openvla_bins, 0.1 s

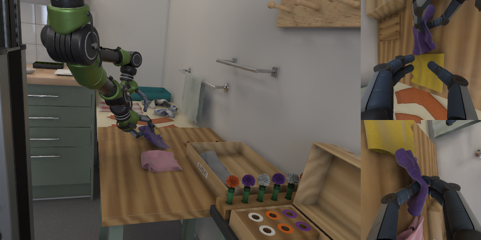R -132 42 1204, 62 33 71, 56 -82 -12, 0, tips 0 -7 143, 12 8 145, -12 9 145. L -180 -41 1277, 46 89 2, -88 46 -7, 27, tips 0 22 145, 12 -21 147, -12 -21 146. Camera 455, 10 -95 -28

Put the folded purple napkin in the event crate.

133 121 125 126 128 131 0 128 128 128 128 128 128 128 128 128 125 122 133 131 128 126 64 128 129 128 128 127 128 128 127 128
